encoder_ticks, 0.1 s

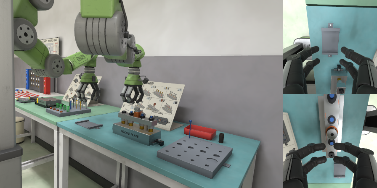R joints -32 4 70 26 137 124 -12, 500 62 138, 1 0 -100, -100 0 -1, 17, tips 18 -17 130, 18 16 130, -18 16 130, -18 -16 131. L joints 21 -23 68 66 123 144 -79, 432 336 128, 0 0 -100, 100 0 0, 54, tips 18 35 147, 18 -35 147, -18 -35 147, -18 35 146. Torso joints 842. Base. Camera -198 -546 299, 78 62 -12, 63 -78 6
1687,2094,2843,2344,3606,3455,1917,17,18,-17,130,18,16,130,-18,16,130,-18,-16,131,2291,1785,2825,2799,3443,3692,1153,54,18,35,147,18,-35,147,-18,-35,147,-18,35,146,842,0,0,2048

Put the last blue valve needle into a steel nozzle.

1754,2085,2867,2335,3598,3469,1842,17,18,-16,130,18,16,130,-18,16,130,-18,-16,131,2289,1786,2825,2798,3443,3691,1154,55,18,34,147,18,-35,147,-18,-35,147,-18,34,146,842,0,0,2048
